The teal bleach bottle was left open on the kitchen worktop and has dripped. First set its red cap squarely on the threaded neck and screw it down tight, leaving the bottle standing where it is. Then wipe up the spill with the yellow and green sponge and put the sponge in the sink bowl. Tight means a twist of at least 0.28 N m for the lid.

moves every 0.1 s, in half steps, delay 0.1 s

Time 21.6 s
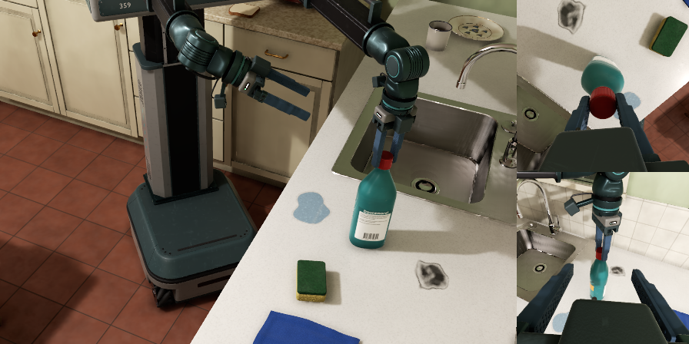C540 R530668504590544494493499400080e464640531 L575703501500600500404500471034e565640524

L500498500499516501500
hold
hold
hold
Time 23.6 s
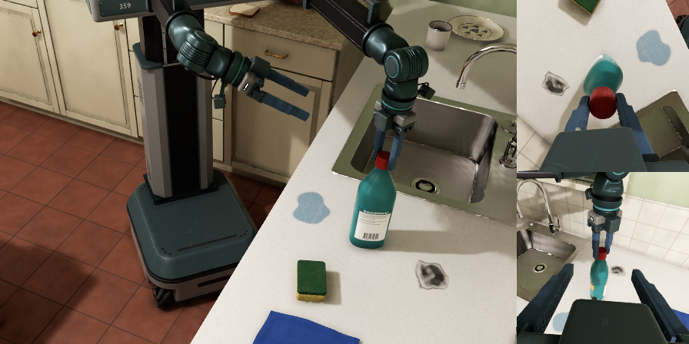C540 R530668504590543494493499400080e464641531 L575703501500600500446500584034e565641524

L499500499501530501500
L499500499500528503500
L500500500501526501500
L501500499500498500500
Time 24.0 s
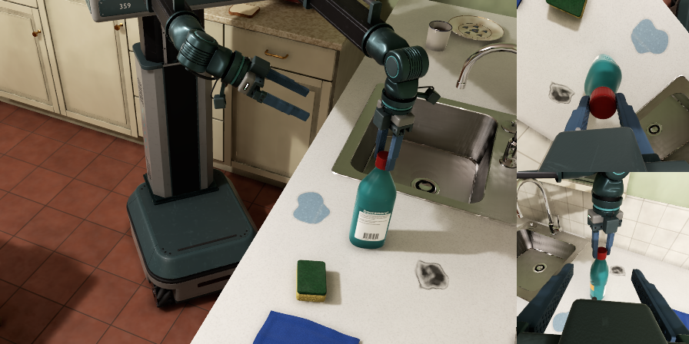C540 R530668504590543494493499400080e464641531 L575703501501600500464500593034e565641524

hold
hold
hold
hold
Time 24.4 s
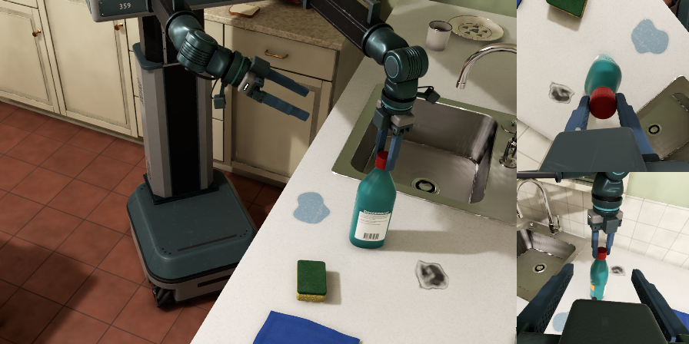C540 R530668504590543494493499400080e464641531 L575703501501600500460500592034e565641524

L501500499500500500500
hold
hold
hold
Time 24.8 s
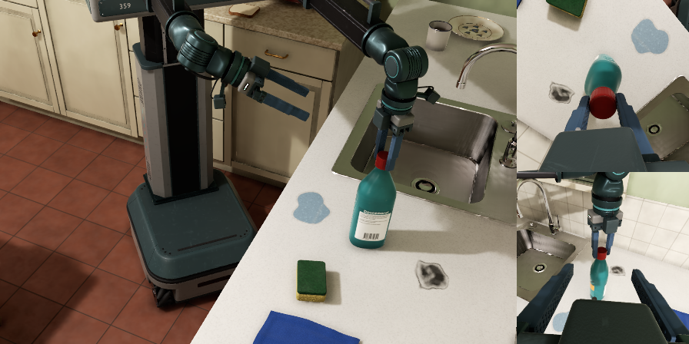C540 R530668504590543494493499400080e464641531 L575703501501600500460500592034e565641524

L501500499500500500516
hold
L501500499499498501519
L501500499494496506500
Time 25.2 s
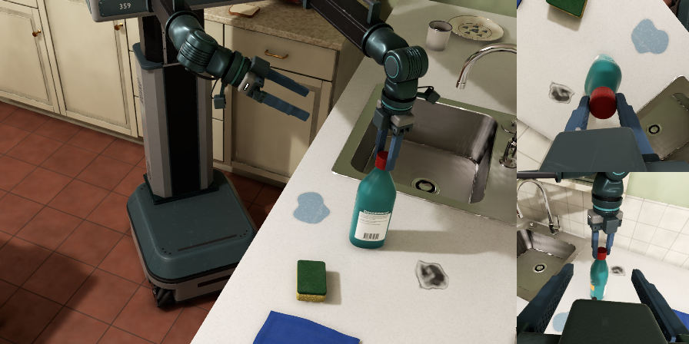C540 R530668504590543494493499400080e464641531 L575703501500600500460500592035e565641524

R503498500 L499496499484492510521
R510488504500500497500 L496484501469486520500
R523482503500498494492 L494470503455482528508
R548474497499496490500 L500454506449476537500
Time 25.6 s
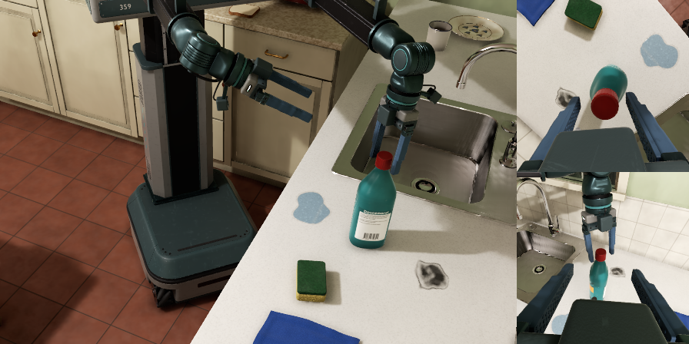C540 R532668504590542494494500400080e465641531 L575703500490598482452511587069e569641531

R569466493499494484486 L503436508448470544506
R581460490500494483500 L510418516451466553500
R586458490499494482481 L513402524455466557503
R582458491499494482500 L514394531461468560500
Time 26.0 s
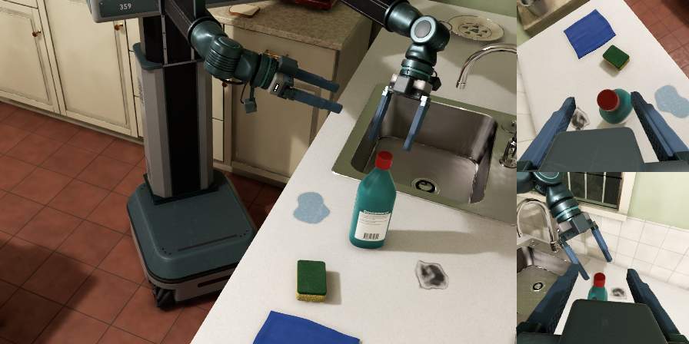C540 R550660501595530499499500400060e479641525 L577686503466571439425518563079e584641562

R574460494500494483500 L517396534466472560500
R552470496501496487500 L513418527478480545500
R530480498501498493500 L506446517486490528500
R510486499 L500470506493496513500
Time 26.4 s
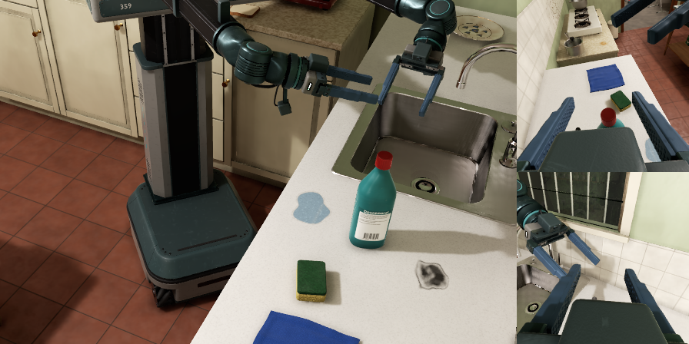C540 R563655500598522502502500400060e489641521 L580669508457545422413500548079e590641577

R501492501499500499497
R497494503500500500497
R497496503500500500500 L497496503
hold
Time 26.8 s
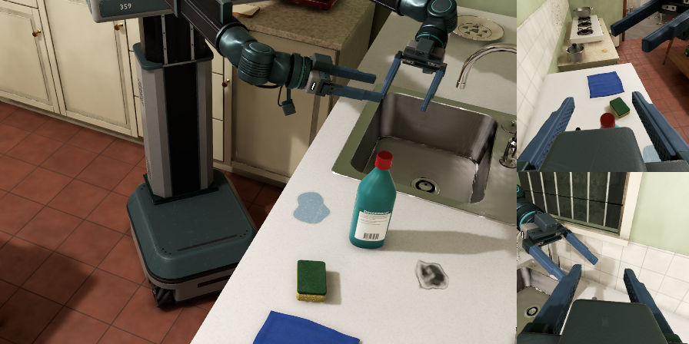C540 R563654500598521502502500400057e489641521 L580668509457544421412499548079e591641578

hold
hold
hold
hold
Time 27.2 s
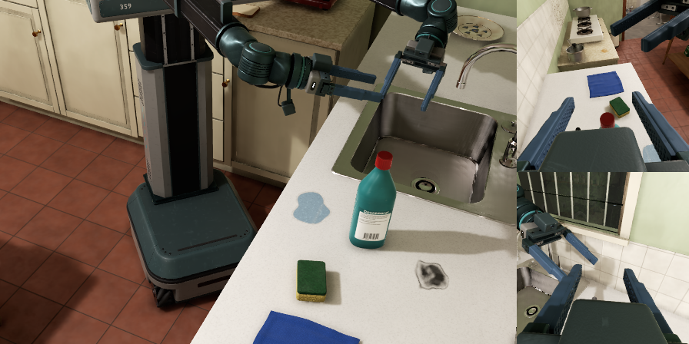C540 R563654500598521502502500400057e489641521 L580668509457544421412499548079e591641578

R496494501
hold
hold
hold
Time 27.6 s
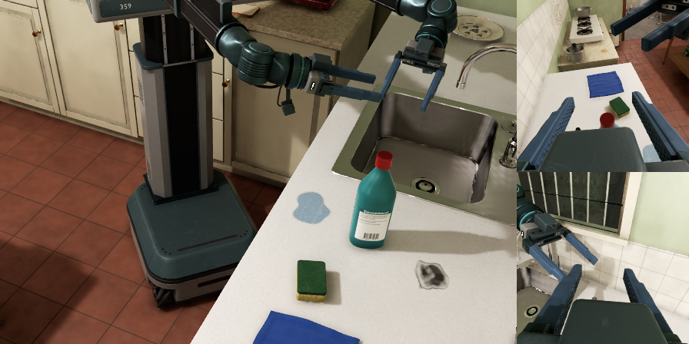C540 R563654500598521502502500400057e489641521 L580669509456544421412499548079e591641578

R499498501 L499498501
R499508501e500512497 L499506501e503512497
R499520501e500524497 L497518503e501524499
R499530501e500536497 L499530501e501536499
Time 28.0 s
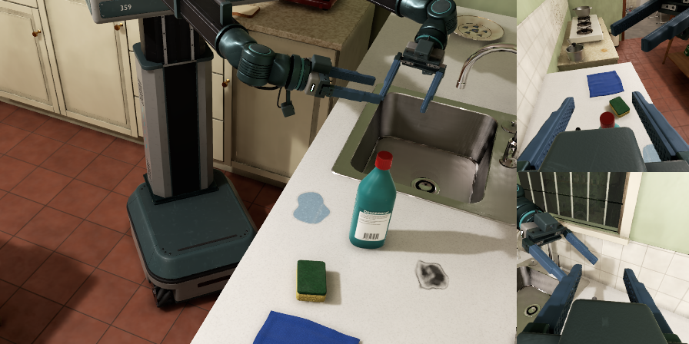C540 R563657500598521502502500400057e489643521 L580671509456544421412499548079e590643578

R497538503e501540499 L499540501e501540496
R497548503e501544499 L499548501e500544494
R499550501e501544499 L497550503e500544494
R499546501e503542497 L497548503e501542496
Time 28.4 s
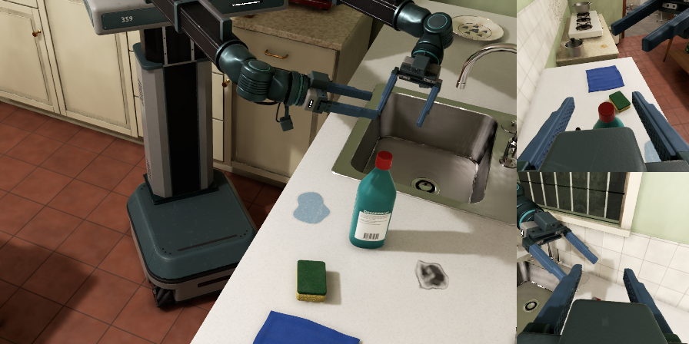C540 R563666500598522502502500400057e489650521 L580680509457545422412499548079e590650578

R497546503e501544499 L497546503e501544496
R497544503e501542499 L499544501e501542496
R499542501e500542497 L499542501e503542497
R499544501e500542497 L499544501e501542496
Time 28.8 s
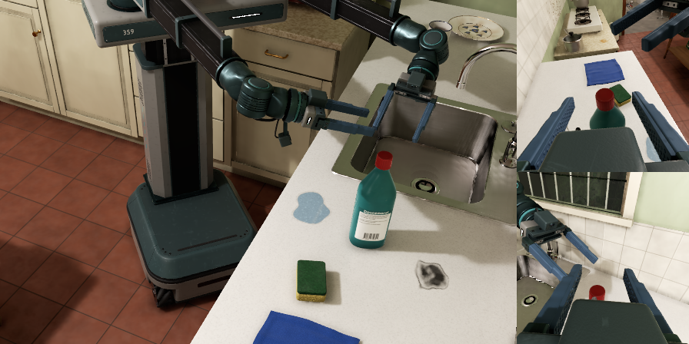C540 R563677500597523502502500400057e489663521 L580691509457545422412499548079e590663577

R499544501e500542497 L499544501e503542497
R497544503e501542499 L499544501e501542496
R497542503e499542499 L497542503e501542499
R499544501e500544497 L497544503e500544497
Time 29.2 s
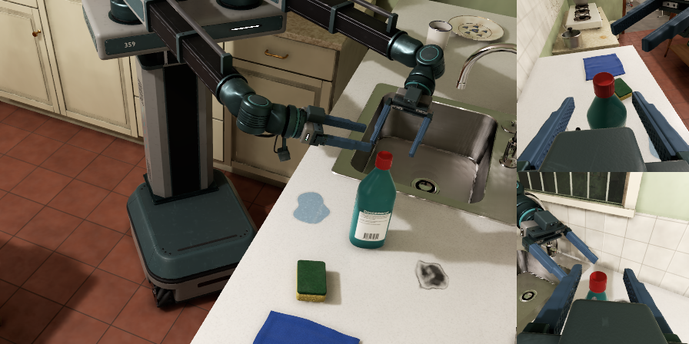C540 R563687500597523502502500400057e489673521 L580702509457545422412499548079e590673577

R497542500e500542497 L499542501e503542497
R499542501e500542497 L499544501e503542497
R497542503e501542499 L499542501e503542497
R497538503e500542500 L499536501e501542499
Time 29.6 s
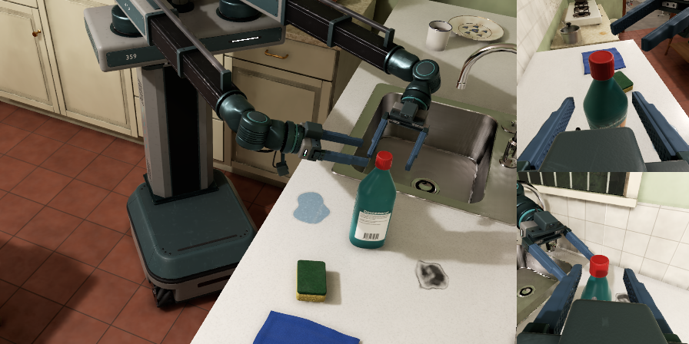C540 R563697500597522502502500400057e489683521 L580711509457545422412499548079e590683577

R499528501e499540499 L499528501e503540500
R499514501e500524497 L499516501e503524500
hold
L497494503
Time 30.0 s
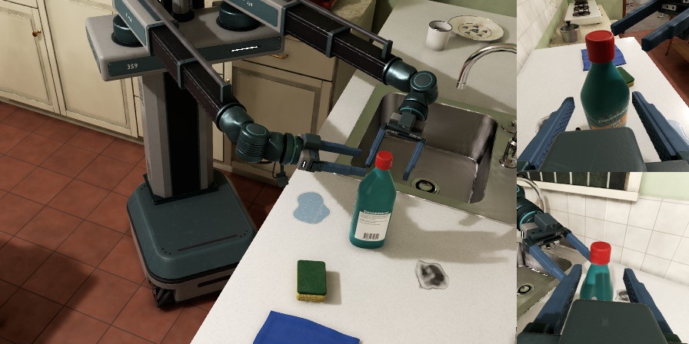C540 R563702500598521502502500400057e489688521 L580716508456544421412499548079e591688578

hold
hold
L497496500
R506496503 L496496496
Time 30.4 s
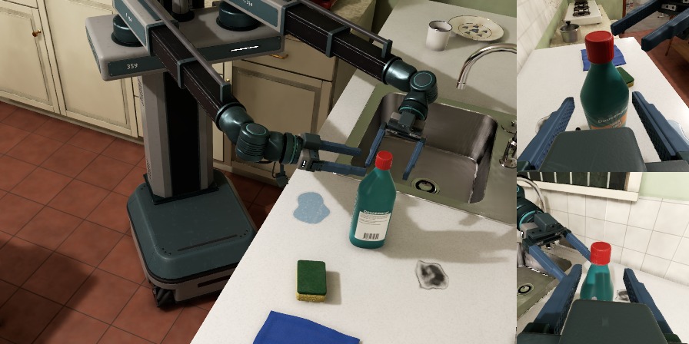C540 R563702500598521502502500400057e489688521 L580716509457544421412499548079e590688578

R516496501 L491496492
R531496503 L486496480
R544496504 L480494469
R550496507 L477494466
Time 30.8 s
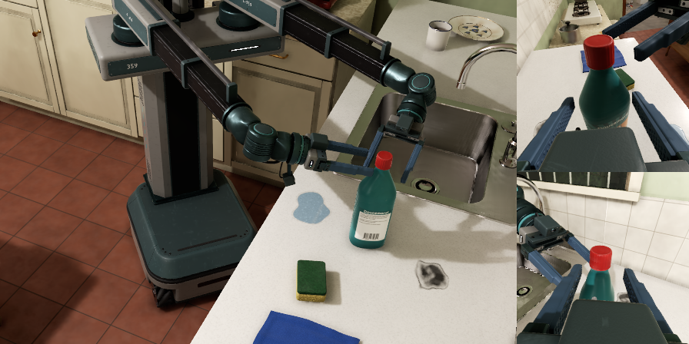C540 R568702500598521502502500400057e493688521 L578716505457544421412499548079e589688575

R547496507 L477496469499502499500
R534496506 L483496477
R520496503 L490494487
R508494503 L493494496
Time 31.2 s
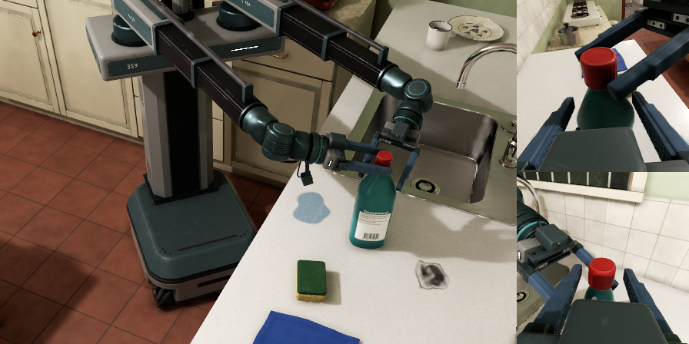C540 R578702501598521502502500400057e503688521 L574716498456543421413500549079e586688568

hold
hold
R497496500500500500460 L499496501500500500460
R497496500500500500460 L499496501500500500460
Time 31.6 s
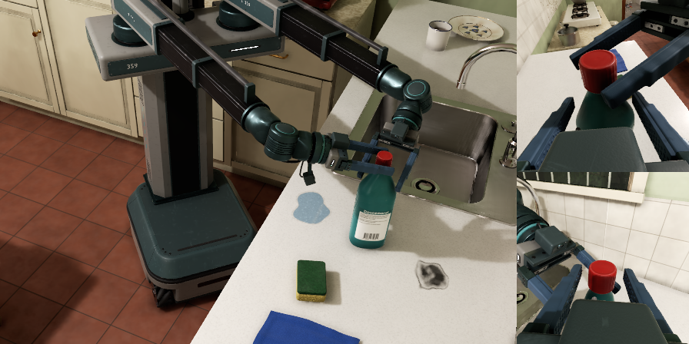C540 R578702501598521502502500400057e503688521 L574716498456543421413500549079e586688568

R497496503500500500460 L499496501500500500460
hold
hold
R499494501499500499460 L499494501500500500460
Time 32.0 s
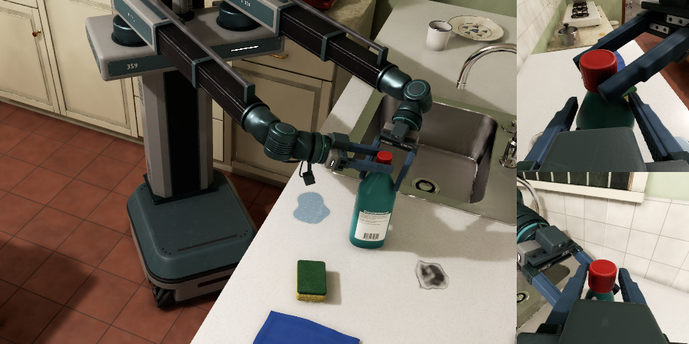C540 R578702502598521502502500400035e503688522 L573716498456543421413500549065e586688568

R499494499500500500490 L500498503500500500490
R499494499501502499490 L500500503501500499490
R499494499500502500490 L500500503501500499490
L500500503501500499490
